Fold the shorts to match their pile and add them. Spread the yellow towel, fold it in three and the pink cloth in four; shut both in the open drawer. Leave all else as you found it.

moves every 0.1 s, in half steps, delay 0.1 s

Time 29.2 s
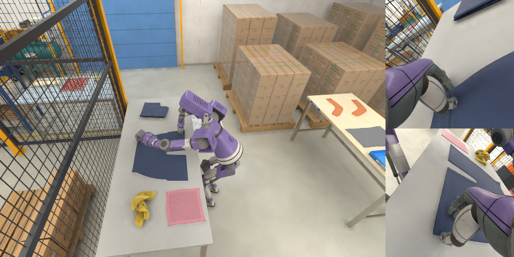C543 R476862634499600499482499402044t515520624i521579625m504578625r488576622e546823681 L376863596500600500557500418018t517466622i521434624m504432624r488435622e448809533

Rt500500501i501497500m500498501r500499500 Lt499506502
Rt500503500i500498500m500499500r500496500 Lt499508502i500497501m500499501r500499500
Rt501511499i500494500m500497500 L500510496t499511502i500494501m500495501r499492500
Rt500501500i500499500m501500500r500499500 Lt499514502i500491501m500493501r500490500
Rt500505500i500496500m500498500r500497500 Lt499513501i500492500m500493500r500490500
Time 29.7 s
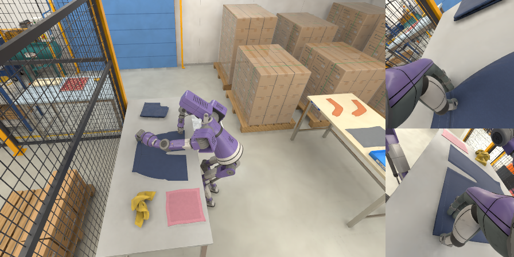C543 R476862634499600499482499402042t515520624i521578625m504577625r488575622e546823681 L376863596500600500557500418023t516469623i521432625m504431625r488434622e448809533

Rt500509498i500492499m500496499r500497500 L500510496t499513501i500494500m500495500
Rt500508499i500494500m500496500 Lt499512501i500496500m499497500
Rt500503499r500497500 Lt499511501i500499500m500499500
Rt500499501r500497500 L500510498t499505501i500502500m500502500r500502500
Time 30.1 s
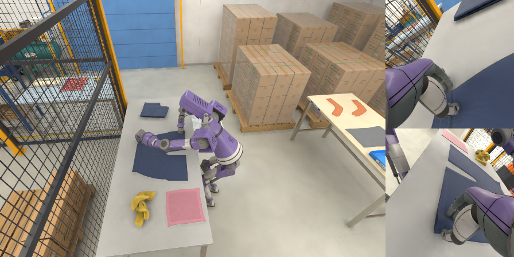C543 R476862634499600499482499402030t515529623i520574625m504574624r488572622e546823681 L375862596500600500557500418040t515479624i521424625m504424625r488424622e448809533

Rt500497501m500499500r500499500 Lt500497501m500501500r500505500
Rt500495501i501498500r500502500 Lt501487498i500507499m500504499
Rt500493501i501499500r500504500 L500508496t502478495i500511498m500506498
Rt500496501i501497500m500498501r500501500 Lt502474493i500513497m500508498r500502500
